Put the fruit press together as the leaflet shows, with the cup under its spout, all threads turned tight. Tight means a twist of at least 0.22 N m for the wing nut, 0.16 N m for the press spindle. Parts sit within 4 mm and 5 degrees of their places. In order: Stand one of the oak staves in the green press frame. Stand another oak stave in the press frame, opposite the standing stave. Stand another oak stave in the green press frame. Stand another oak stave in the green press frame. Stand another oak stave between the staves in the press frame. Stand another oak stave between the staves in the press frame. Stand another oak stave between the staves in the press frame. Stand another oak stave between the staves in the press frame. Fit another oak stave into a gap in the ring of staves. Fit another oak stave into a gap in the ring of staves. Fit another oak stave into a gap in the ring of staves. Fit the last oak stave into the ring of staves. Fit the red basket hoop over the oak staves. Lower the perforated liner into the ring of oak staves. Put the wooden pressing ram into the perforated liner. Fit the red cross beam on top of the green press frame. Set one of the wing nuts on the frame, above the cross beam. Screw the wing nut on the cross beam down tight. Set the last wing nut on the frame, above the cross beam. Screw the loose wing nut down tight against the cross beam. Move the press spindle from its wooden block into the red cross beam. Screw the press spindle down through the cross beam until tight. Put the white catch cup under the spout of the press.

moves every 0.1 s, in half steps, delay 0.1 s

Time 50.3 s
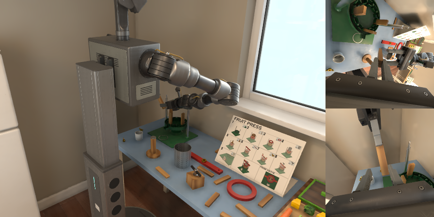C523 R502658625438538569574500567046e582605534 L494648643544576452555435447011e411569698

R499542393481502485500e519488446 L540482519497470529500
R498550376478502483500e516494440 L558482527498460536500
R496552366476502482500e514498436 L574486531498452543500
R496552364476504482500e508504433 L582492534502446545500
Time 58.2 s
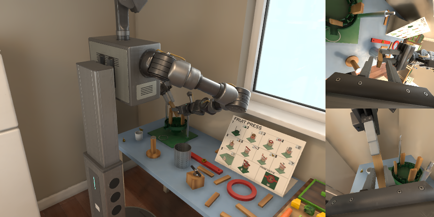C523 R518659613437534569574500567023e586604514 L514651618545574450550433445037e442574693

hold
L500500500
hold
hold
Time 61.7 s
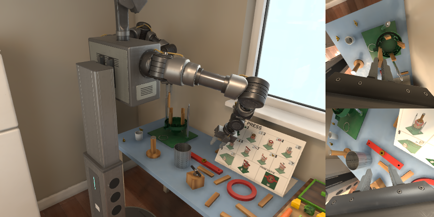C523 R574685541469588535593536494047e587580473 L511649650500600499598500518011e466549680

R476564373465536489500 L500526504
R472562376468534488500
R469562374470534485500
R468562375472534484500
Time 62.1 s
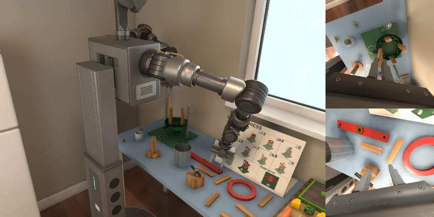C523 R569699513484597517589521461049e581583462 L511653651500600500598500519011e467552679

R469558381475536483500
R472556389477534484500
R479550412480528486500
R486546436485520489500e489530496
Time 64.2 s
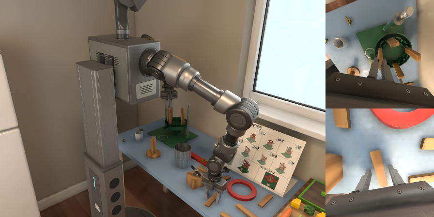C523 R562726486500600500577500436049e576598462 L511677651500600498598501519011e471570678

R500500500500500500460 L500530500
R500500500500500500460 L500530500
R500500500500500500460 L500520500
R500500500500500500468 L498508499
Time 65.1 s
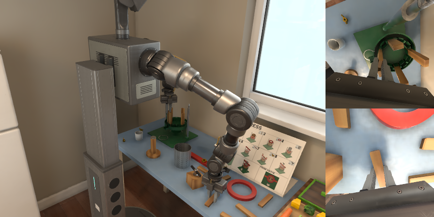C523 R562726486500600500577500436023e576598462 L511683651500600499598500519011e471575677

R499470502 L500502500500500500516
R500442504
R497428512505492503500
R493430524509484508500
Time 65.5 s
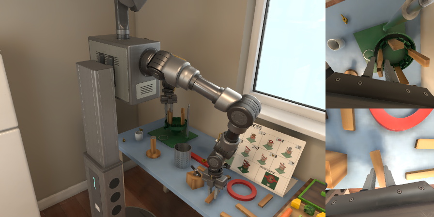C523 R562719486500600500577500436023e576594460 L511684651500600499598500519027e471575677

R489418542515474513500
R487404559522464515500 L500494500
R480394574526458515500 L500474500
R478390586530454515500 L500452496498502499500
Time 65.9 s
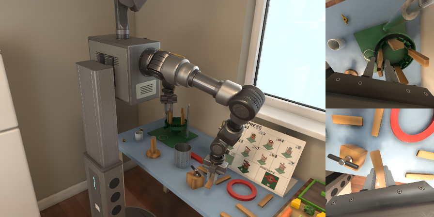C523 R560699497489599513589515457023e574580451 L511682651500600499598500519027e471574677

R473398602535452516500 L507440481496512495500
R471412615538452515500 L513442461492522491503
R471428626539454513500 L525440436487536486500
R471438634541454510500e533508547 L534436418484548479505
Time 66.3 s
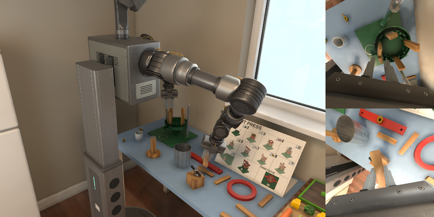C523 R555682516475593529595529489023e574576449 L513672646504600495599496509027e470568679

R471448638542456508500 L538432402484556475500e507458495
R470454640542460503500 L538428397485558470500
R467460641543462502500 L540424394487560467500
R467466638543464502500 L538428395488558465503
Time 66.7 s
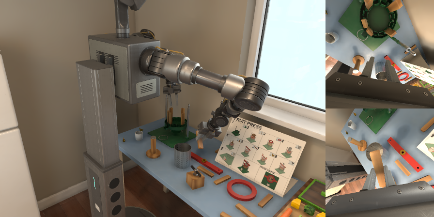C523 R548671547459579545591530530023e583580465 L521656624519596479591475468032e471559677

R467464641546466501500 L539426396491556463500
R470464640547468499500 L537430404493550464500
R470464635548472497500 L530446425496542467500e512486486
R472464629547474495500 L521464443496532475500
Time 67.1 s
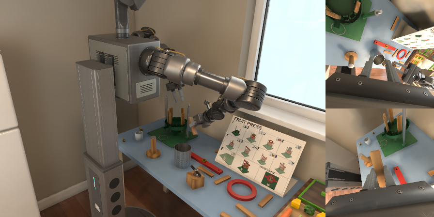C523 R542664575447563557581516557023e588587482 L529642605532588466566453441035e474555675

R476470606540480495500 L516488461497518485500
R483478578530486496500 L514504471
R490490541 L509512484
R499496513507498500500 L505506491500500500500
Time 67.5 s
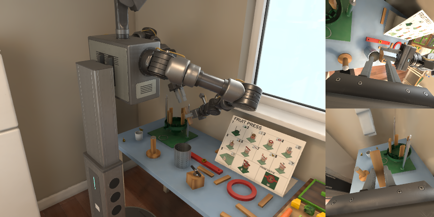C523 R538659592442552563574500568023e589593492 L532642599535586462558448437035e477557672

R501500498
L498500499
hold
hold
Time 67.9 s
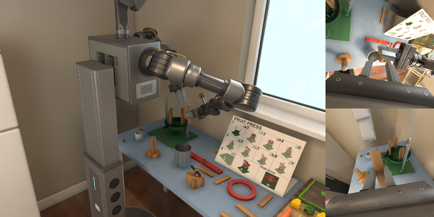C523 R538659591442551564574499568023e589593492 L532642598535586462558449437035e477557672

hold
L499500502
L499500502
hold
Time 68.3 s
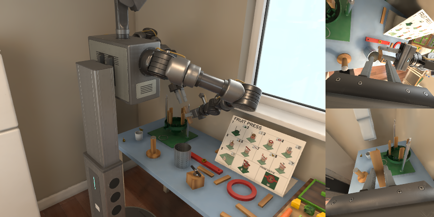C523 R538659592442551563574500568023e589593492 L532642599535586462558449437035e477557672

hold
L507518492
L516534484
L519544479
L518536480
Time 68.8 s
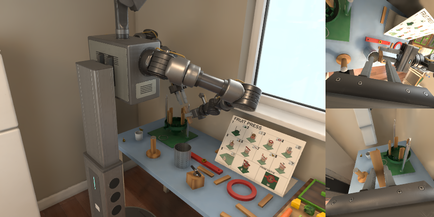C523 R538659592442551563574500568023e589593492 L534646597535586462558449437035e479562670

L510522487
L503508495
hold
L499500502501500498465
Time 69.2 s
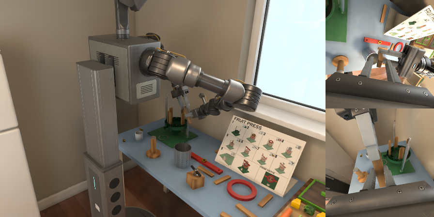C523 R538659591442551563574500568023e589593492 L536650594535586462558449437035e481564669

hold
L500500500
hold
hold
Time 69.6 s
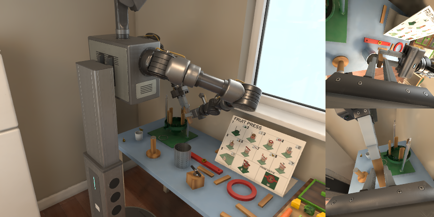C523 R538659592442551563574500568023e589593492 L535651595535586462558448437013e481564669

hold
R500500500500500500523
hold
hold
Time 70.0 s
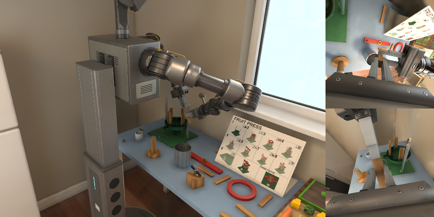C523 R538659592442551563574500568030e589593492 L535650595535586462558448437011e481564669

hold
hold
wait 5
L499498497
hold
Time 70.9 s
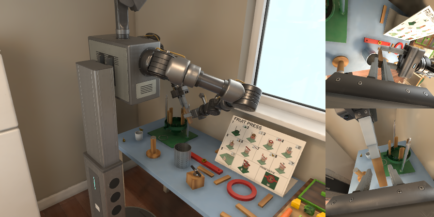C523 R538659592442551563574500568046e589593492 L535650595535586462558449437011e481564669

hold
hold
R514488483e505480484 L494490510
R529480466497502501500 L489480519499498502500
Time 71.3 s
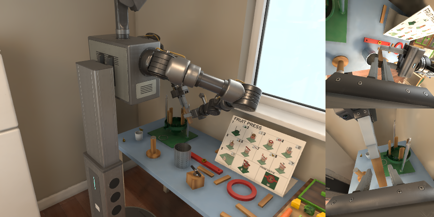C523 R538659591442551563574500568046e589593492 L535650594535586462558449437011e481564668

R533484459493506505500 L488474521498494503500e485470514
R523498460483510509500 L491476516497486510500
R526516448470520515500 L495468520496478514500
R533532431457530522500 L499454530495468520500
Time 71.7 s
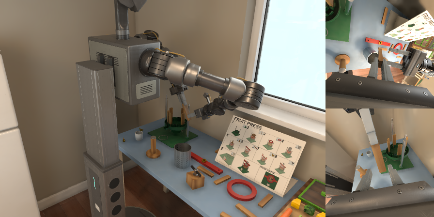C523 R544657583443554562577508564046e589588484 L533645598534587463564450441011e478558671

R539546412446542526500 L499438541495458525500
R544550400440548528500 L496430551493450528500
R548552394437554529500 L496434562494444531500
R549552392438558527500 L496446574495440532500
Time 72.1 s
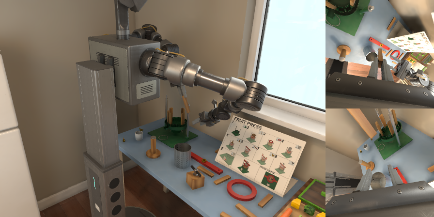C523 R551665568449564557586537535046e586585475 L533635606530590468583459462011e476549672

R550554393439562525500e483480453 L498460584496438530500
R551554391442564524500e483482458 L497472593497438529500
R551554391444566521500e482484459 L499486598498438527500
R550554390445570519503e481490461 L497496602499438525500
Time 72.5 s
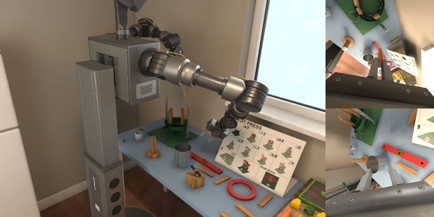C523 R561676546458577547580556479046e583582465 L533626622522595476597478502011e471541674

R551552388447572516500e482492467 L497502602502438524500
R552552387450574515500e483492469 L497508602503436523500
R552552389453576510500 L498518596504436521500
R552554389456578509500 L497532593505436519500
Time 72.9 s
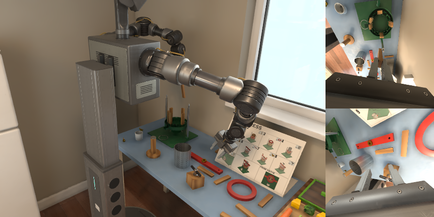C523 R573687521469589534544545422049e578580457 L532626644513598485587495548011e468541677

R552552389458580506500 L498544584508436518500
R552550389460580502500 L496556574509436517500e521532491
R552550389462582499500 L497562561508444514500
R551550391465582496500 L498560547507452511500
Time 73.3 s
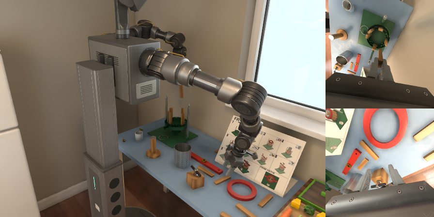C523 R582697502480595522499522403049e576580454 L531634659506600493562502578011e470545676

R549548392469582494500 L498546531507460508500
R548546396473580491500 L498534520508468507500
R542540407476574489500 L498532515505480503500
R536536422481566489500 L497540512
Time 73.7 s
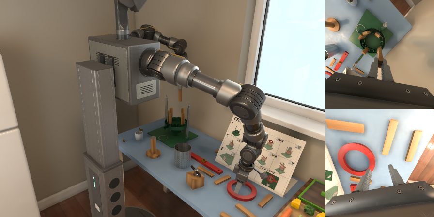C523 R592706480492599509446503416049e575583453 L531644667501600499537501593011e474552674

R526532443487550490500e503518511 L498542511500498500500
R518532464492530493500 L499538506
R511540481496514495500 L501524503
R503548488
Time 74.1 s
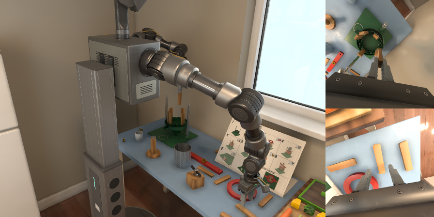C523 R598714467500600500419500441049e575589455 L531653668500600500533500594011e475559674

R500536496500500500500
hold
hold
hold
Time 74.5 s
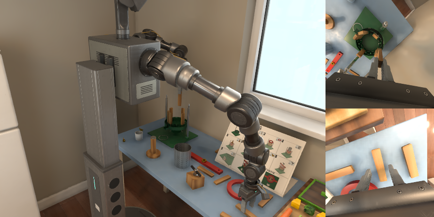C523 R599720466500600500419500442049e575593458 L531653668500600500533500594011e475559674

hold
hold
R501512498 L498524499500498500500
R501524498 L498548499
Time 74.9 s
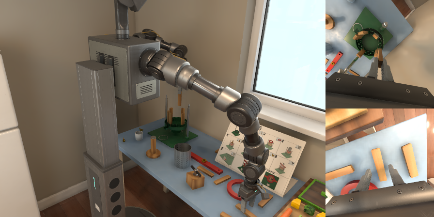C523 R599720466500600500419500442049e575593458 L531653669500600500533500594011e475560674

R498530499 L497574498
R500524500 L500580500501500498500
R500516500 L500580500e507548488
L500568500
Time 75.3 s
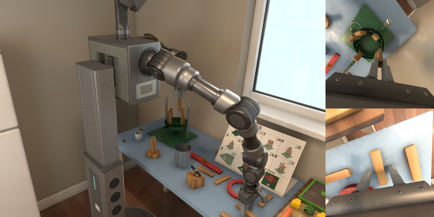C523 R598725466500600500419500442049e575597460 L531665668500600500532500595011e477568673

R500500500500498500500 L498550499
L499536497
L500530500
R499500502500500500460 L500530500
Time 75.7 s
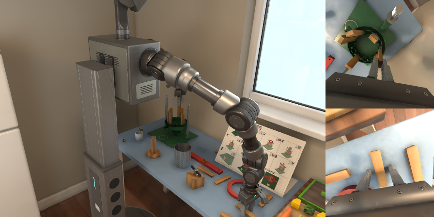C523 R599726466500600500419500441049e575598461 L531677668500600500532500595011e478576670

R499500502500500500460 L499532502
R499500502500500500460 L500530500
R498500499500500500470 L500518500
hold
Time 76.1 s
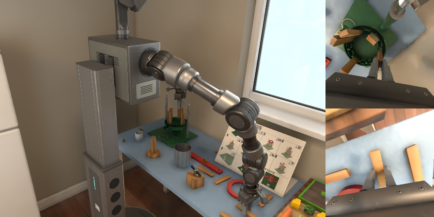C523 R599726466500600500419500441023e575598461 L531683668500600500532500595011e479580669

L499502502
hold
hold
R501472503 L500502500500500500516
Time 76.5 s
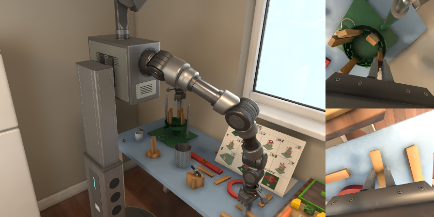C523 R598726466500600500419500441023e575598461 L531683668501600500532500595011e479580669

R498448508
R492440521503500502500
R480452539508500507500
R468458563512498511500
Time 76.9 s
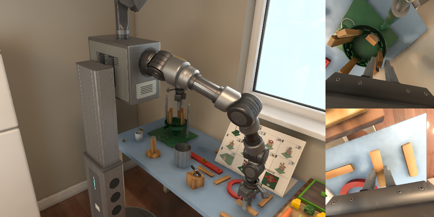C523 R597717469499600501419500441023e575589456 L531684668500600500532500595027e479581668

R459460583515498513500 L499494502
R451456601518498517500 L500472500
R446450614520498518500 L500450496500502500500
R443446619521496519500 L499446486498512499500
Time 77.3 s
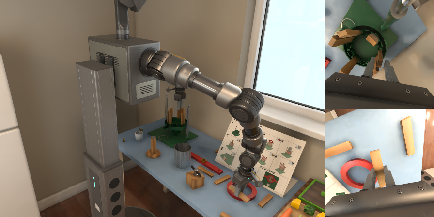C523 R589709486489599511420498440023e576585455 L531680668501600500532500595027e478577670

R441446618521496519500e510488510 L498454471496524495503
R440446620523496520500e513492517 L498458448492546491500
R443448619521498519500 L499456426490566485500
R442446621521498519500 L500452408490582481500e481450517
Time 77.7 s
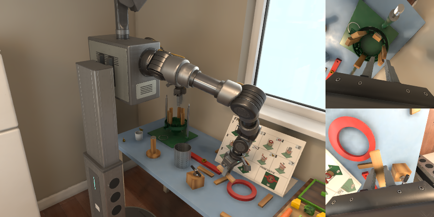C523 R577698510477594525422497438023e578583457 L531671661505600496553501585030e475569674

R442446621522498517500 L498448400490586478500e487452515
R441444618524496518500 L498446395492588474500e489452512
R442446617524496518500 L499446398495588472503
R442444621524496518500 L500446396497588468500
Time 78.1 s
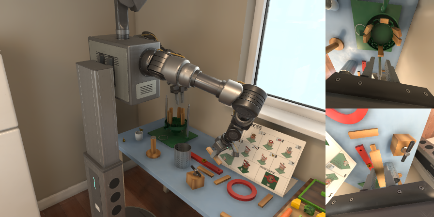C523 R567689530467587537423497436023e580585461 L531662643514598486588495548030e473562676

R443446619522498517500 L499446398498586467500
R445444619522498517500 L499446398502584464500
R444442618521498519500 L500444396504584461503e505466491
R444442618522498517500e517524558 L499446398507580460500
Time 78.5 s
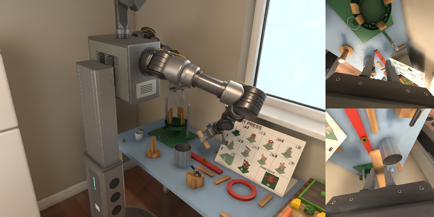C523 R554676557454574550425498434023e584590472 L531650620525593473594470483036e473554675

R444442618522498517500e515526562 L498450407507574460500
R448448606521498516500e512524560 L499462430506560466500
R452454599519498515500e508528558 L501476450506548473500
R460458585516500512500e504524549 L505496464505528484500
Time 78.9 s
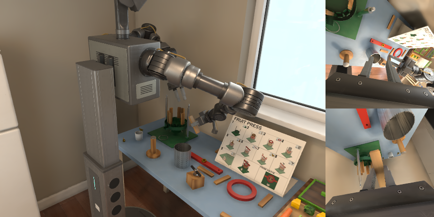C523 R544665580445560558426498433023e586595484 L530641603533587464565451442036e475550673

R469466570515500511500e502520540 L508510470
R481480540 L507514481
hold
hold
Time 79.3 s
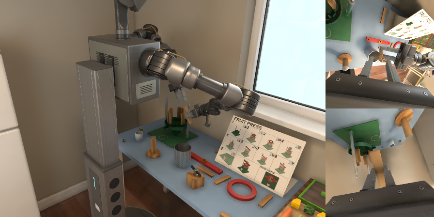C523 R538660592442552563426499432023e587598490 L532642598534586462558449436036e478552670

hold
hold
hold
L509518492498500499500
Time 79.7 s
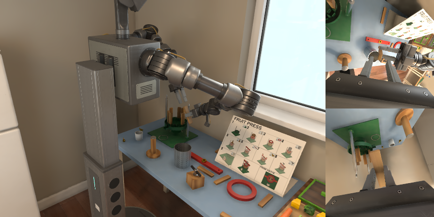C523 R538659592442552563426500432023e587598490 L532642598534586462558449437036e478552670

L516534484
L519544479498500499500
L517538482
L510524490
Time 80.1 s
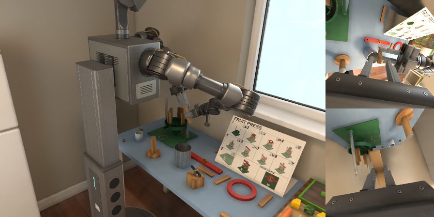C523 R538660592442552563426499432023e587598490 L535648595535585461558448437036e482559668

hold
hold
L497498501500500500464
hold
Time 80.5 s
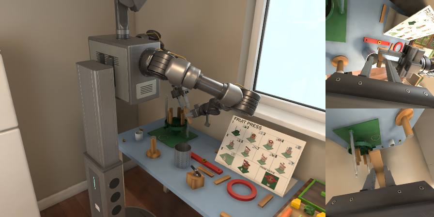C523 R538660592442552563426500432023e587598490 L535650595535585461558448437036e482560667

L500500500
hold
hold
hold
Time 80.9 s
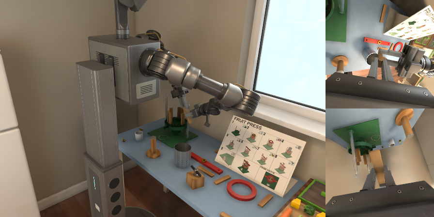C523 R538660591442552563426499432023e587598490 L535650595535585461558448437011e482560667

R498498499500500500523
hold
hold
hold
hold
